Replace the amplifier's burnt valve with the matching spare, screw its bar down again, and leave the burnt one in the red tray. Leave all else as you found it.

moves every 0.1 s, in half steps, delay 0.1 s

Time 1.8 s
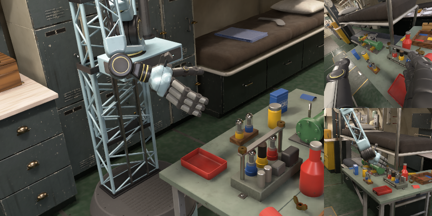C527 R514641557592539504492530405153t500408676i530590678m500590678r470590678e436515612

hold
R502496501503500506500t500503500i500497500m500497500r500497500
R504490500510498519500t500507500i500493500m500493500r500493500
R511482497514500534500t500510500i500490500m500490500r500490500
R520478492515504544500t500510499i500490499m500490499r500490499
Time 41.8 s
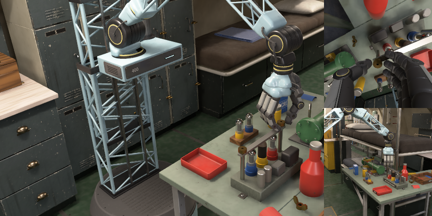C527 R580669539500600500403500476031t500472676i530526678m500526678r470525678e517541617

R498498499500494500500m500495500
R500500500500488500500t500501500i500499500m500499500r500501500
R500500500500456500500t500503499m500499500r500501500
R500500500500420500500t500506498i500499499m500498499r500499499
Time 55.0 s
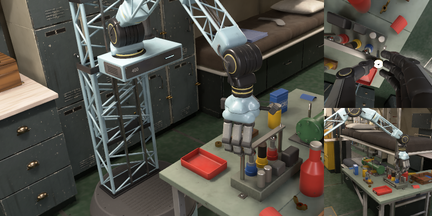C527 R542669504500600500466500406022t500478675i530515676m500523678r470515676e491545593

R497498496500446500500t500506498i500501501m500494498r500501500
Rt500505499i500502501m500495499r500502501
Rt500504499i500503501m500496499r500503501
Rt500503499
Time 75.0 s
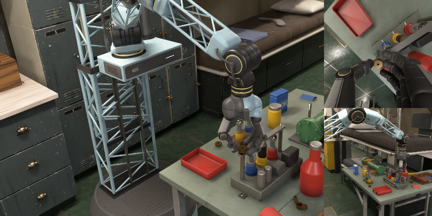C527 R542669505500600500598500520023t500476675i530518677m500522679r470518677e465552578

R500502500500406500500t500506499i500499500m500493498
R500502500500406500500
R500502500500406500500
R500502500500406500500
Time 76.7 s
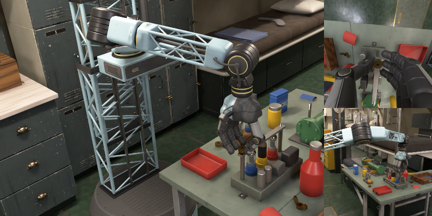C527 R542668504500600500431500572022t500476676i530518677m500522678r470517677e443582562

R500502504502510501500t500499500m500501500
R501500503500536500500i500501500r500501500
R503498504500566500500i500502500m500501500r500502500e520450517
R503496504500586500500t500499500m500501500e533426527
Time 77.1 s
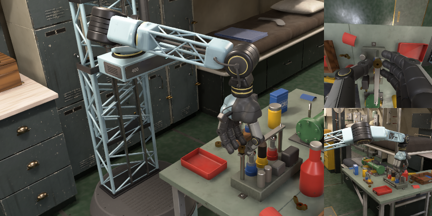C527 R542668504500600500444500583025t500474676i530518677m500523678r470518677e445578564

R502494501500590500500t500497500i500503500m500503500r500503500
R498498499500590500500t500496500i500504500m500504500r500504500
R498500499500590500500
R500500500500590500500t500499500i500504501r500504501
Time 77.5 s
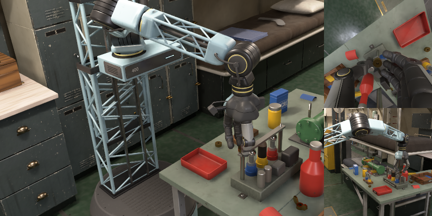C527 R542668504500600500504500600031t500471676i530522677m500526678r470521677e450568568

R501498503500590500500i500503501r500504501e515480510
R500500500500592500500i500503501
R500500500500594500500r500502500
R500498500500594500500
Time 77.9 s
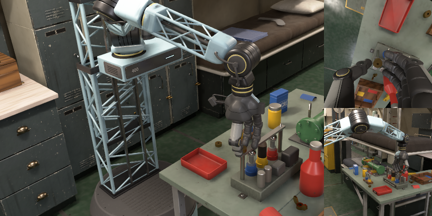C527 R542668504500600500564500577033t500471676i530525678m500527678r470525678e454563570

R500498500500592500500i500501500r500501500e516478513
R498500499500592500500
R500500500501594498500
R502498501500594500500
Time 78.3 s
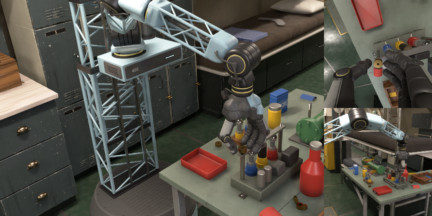C527 R542668504500600500598500521033t500471676i530526678m500527678r470526678e458559573

R499498502500594500500e519480515
R500498500500594500500
R497500501500594500500
R502500501500594500500
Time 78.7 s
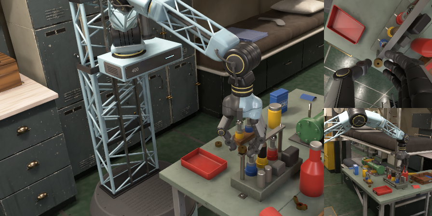C527 R542668504500600500590500456033t500471676i530526678m500527678r470526678e463554576

R502500501500596500500e526482516
R500500500500596500500
R500498500500596500500
R502498501500596500500
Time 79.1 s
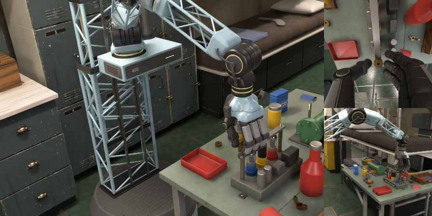C527 R542668504500600500542500409033t500471676i530526678m500527678r470526678e469550580

R502500501500598500500e526486518
R500500500500598500500
R498498499500598500500
R502498501500596500500
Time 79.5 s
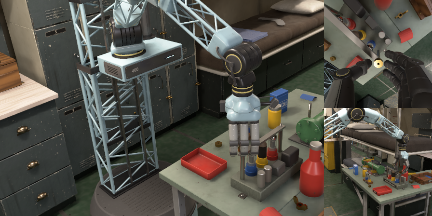C527 R542668504500600500474500403033t500471676i530526678m500527678r470526678e475548584

R500500500500596500500e527488517
R500500500500598500500
R500498500500598500500
R502498501500598500500
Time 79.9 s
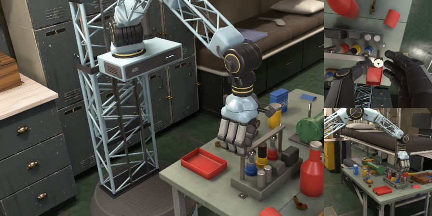C527 R542668504500600500418500443033t500471676i530526678m500527678r470526678e481545587

R500500500500596500500e529496518
R498500499500596500500
R498502499500598500500
R503502499500598500500
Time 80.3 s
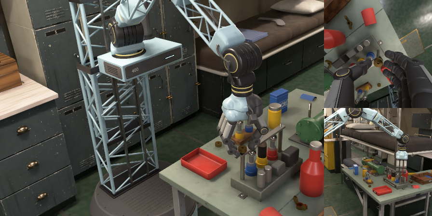C527 R542668504500600500400500508033t500471676i530526678m500527678r470526678e488545591

R503504499500590500500e529502513
R501502498500558500500
hold
hold
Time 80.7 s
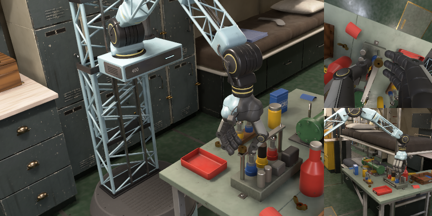C527 R542669504500600500418500557033t500471676i530526678m500527678r470526678e492545593

hold
R497500501t500503500i500498500m500498500r500499500
R495500502500496500500t500506500i500495500m500494500r500495500
R496500500500494500500
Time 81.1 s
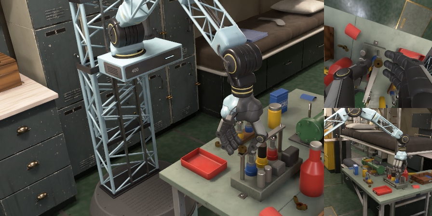C527 R542669504500600500417500556028t500473676i530524678m500525678r470525678e491544593

R498500499500488500500t500501500i500499500m500499500r500499500
R500500500499458502500t500503499i500500499m500499500r500500499
R499500502499424502500t500506497i500499499m500498498r500499499
R499500502500406500500t500507497i500498499m500497498r500498499
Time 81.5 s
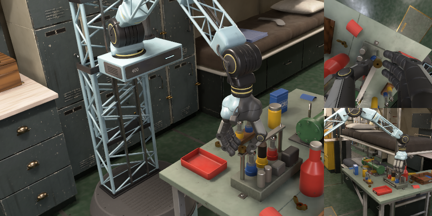C527 R542669504500600500405500530023t500476676i530522677m500522678r470522677e489545592

R498500499500402500500t500507498i500498500e462504478
R497498501500400500500
R497498501500400500500m500497500r500499500
R499500502500400500500i500499500r500498500
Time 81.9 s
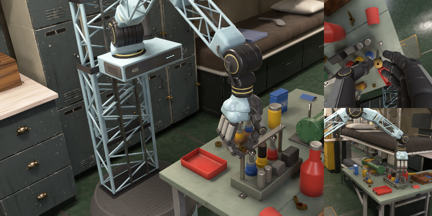C527 R542669504500600500405500470022t500477675i530521677m500522677r470521677e484545589

R499500502500402500500t500506498i500498500m500496499e464510479
R497500501500402500500t500506498m500495499
R497500501500402500500t500506498r500499500
R499500502500400500500
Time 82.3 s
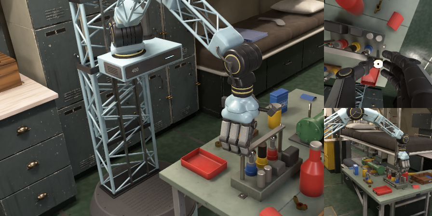C527 R542669504500600500455500411021t500478675i530519677m500522678r470519677e476547584

R500500500500400500500i500499500m500494499e467516478
R500502500500402500500r500499500
R500502500500404500500
R500500500500406500500e468518479
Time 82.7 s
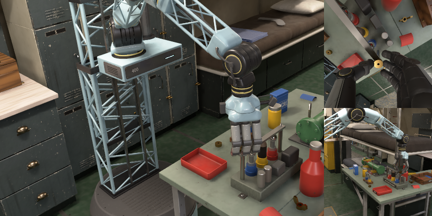C527 R542669504500600499514499401021t500478675i530518677m500522678r470519677e471549581

R500500500502406501500
R500502500502404501500t500505499
R500502500500404500500t500504499i500501500r500501500
R500502500500404500500e471522482
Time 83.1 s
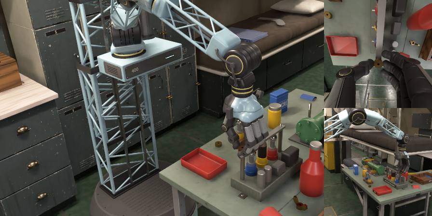C527 R542668504500600500579500438021t500478676i530518677m500522678r470518677e464554577

R500502500500406500500t500504499m500496499r500501501
R500502500500406500500
R499502502500404500500e475524482
R500502500500404500500t500503499i500501500
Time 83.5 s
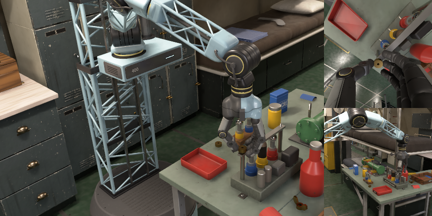C527 R542668504500600500600500492022t500478676i530519677m500522678r470520678e460557574

R500502500500406500500m500496499r500501500
R500502500500408500500t500502500e479526484
R500502500499410502500
R500502500500410500500t500503499
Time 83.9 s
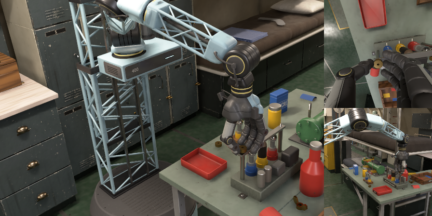C527 R542668504500600500583500556022t500477676i530520677m500522679r470520678e455562571

R501502503500408500500e481526485
R499502502500408500500
R499502502500408500500
R501502503499408502500t500504499m500495499r500499500e486524488
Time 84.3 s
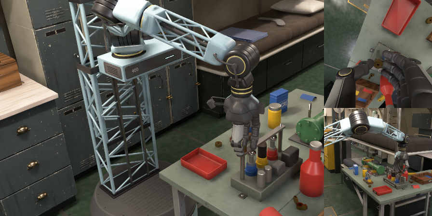C527 R542669504500600500532500595022t500477676i530520677m500522679r470520678e451567568

R502502501499408502500i500499500
R502502501500408500500t500505498m500495498
R501500503500410500500e486526488
R499502502500410500500t500505499m500496499
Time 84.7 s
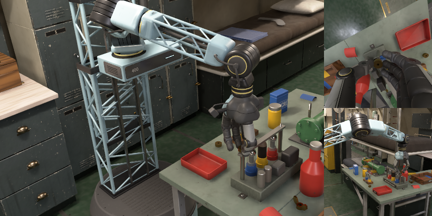C527 R542668504500600500461500592022t500477676i530519677m500522678r470520678e447573566

R501502503500412500500m500496499
R501500503500436500500t500506498
R501502503502470501500
Rt500505499
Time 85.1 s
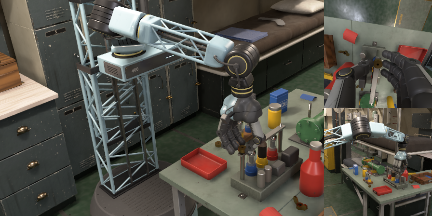C527 R542668504500600500425500566022t500477676i530519677m500522678r470520678e446576564

Rt500504499i500501500
Rm500497499
R499500502500504500500t500502499i500501500m500498499
R499500502500508500500t500500499i500499500m500501500
R498498504500532500500t500499500i500501500r500501500e499496502
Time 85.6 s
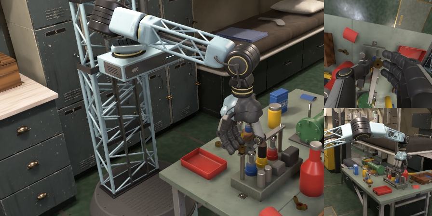C527 R542668504500600500425500566023t500476676i530520677m500522678r470520678e446576565

R499496502500564500500m500501500
R499496502500586500500t500499500i500502500m500502500r500502500e518466514
R502498501500594500500t500499500i500502500m500503500r500503500e541434529
R502498501500596500500t500496500i500504500m500504500r500505500e560416541
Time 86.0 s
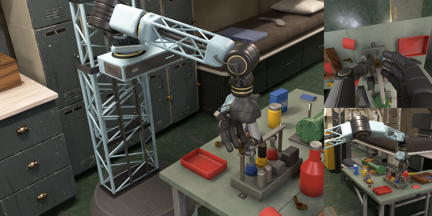C527 R542668504500600500462500593026t500474676i530521677m500523678r470521678e450569568

R500496500500596500500
R498496499500596500500t500498500i500503500
R498500499500594500500
R500498500500594500500i500502501
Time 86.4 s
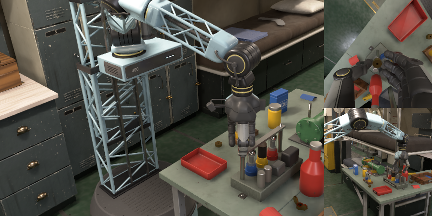C527 R542668504500600500521500598033t500471676i530524677m500527678r470525678e457560572

R501498503500594500500r500501501
R500498500500594500500
R500500500500592500500r500501500
R502500501500592500500
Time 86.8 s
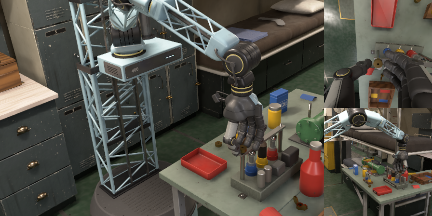C527 R542668504500600500583500556033t500471676i530526678m500527678r470526679e464553577

R501500503500596500500
R502500501500598500500e526486516
R500498500500598500500
R499500502501596498500
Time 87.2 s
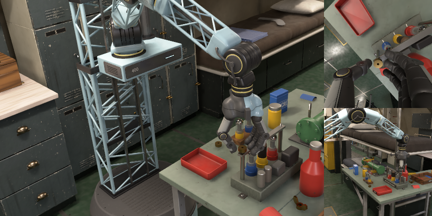C527 R542668504500600500600500492033t500471676i530526678m500527678r470527678e469550581

R500498500500596500500
R502498501500596500500
R502500501500598500500
R499500502500598500500
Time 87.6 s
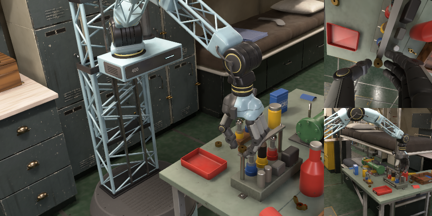C527 R542668504500600500577500437033t500471676i530526678m500527678r470527678e474548584

R500498500500598500500
R501498498500596500500e527494514
R498500499500596500500
R498500499500598500500
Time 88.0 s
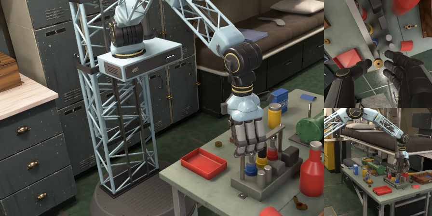C527 R542668504500600500519500402033t500471676i530526678m500527678r470527678e481546587

R500500500500598500500
R500500500500596500500
R498500499500596500500
R499498502500598500500
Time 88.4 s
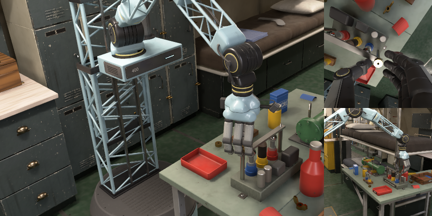C527 R542668504500600500444500417033t500471676i530526678m500527678r470527678e489544592

R500498500500598500500
R500500500500596500500e526500516
R498500499500596500500
R498502499500598500500
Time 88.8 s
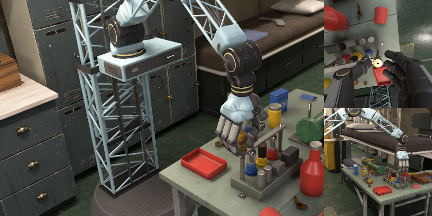C527 R542668504500600500407500464033t500471676i530526678m500527678r470527678e494544595

R500504500500596500500
R502506501500566500500
R500502500500528500500
hold
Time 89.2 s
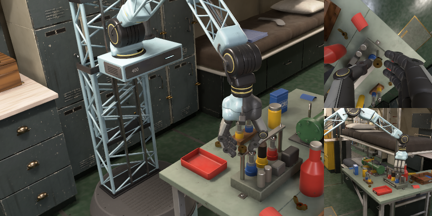C527 R542669504500600500404500527033t500471676i530526678m500527678r470527678e500545598

hold
R500502500500496500500t500502500i500499500m500498500r500499500
Rt500505500i500495500m500495500r500496500
R499500502500494500500t500506500m500494500r500495500
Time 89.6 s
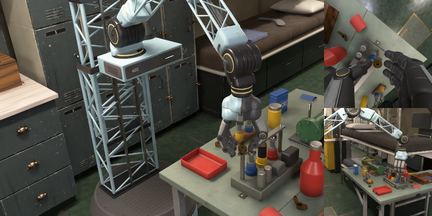C527 R541669504500600500403500526031t500472676i530526678m500526678r470526678e500545598

R499500502500488500500i500496500r500495500
R500500500500458500500t500502499i500500499m500499500r500500499
R498500499500424500500t500505498i500499499m500499499r500500499
R498498499499404502500r500500499
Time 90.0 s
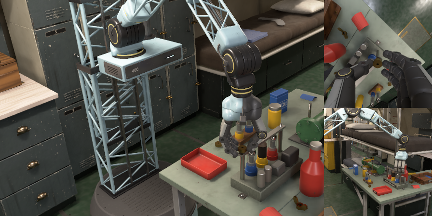C527 R542669504500600500400500506023t500475676i530521678m500522678r470522677e497545596

R499498502500400500500t500506498m500498499
R499498502500400500500i500499500e459496478
R497498501500402500500t500506498i500498500m500496499r500498500
R496498500500402500500
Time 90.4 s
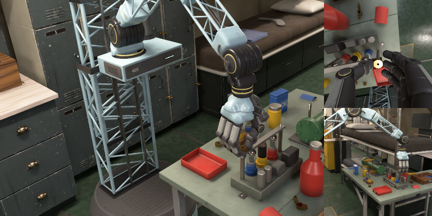C527 R542669504500600500415500447022t500477676i530521677m500522678r470522677e492545593

R498498499500400500500
R496498498500400500500i500499500
R496500498500400500500i500499500r500499500
R497500501500400500500
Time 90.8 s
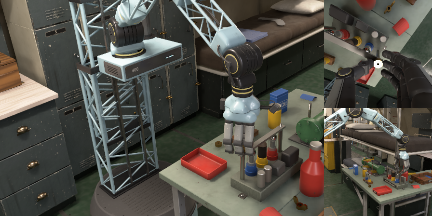C527 R542669504500600500478500402022t500477675i530519677m500522678r470520677e484545589

R499500502500400500500m500495499e459508478
R500500500500402500500i500499500
R500500500500402500500
R500500500500400500500
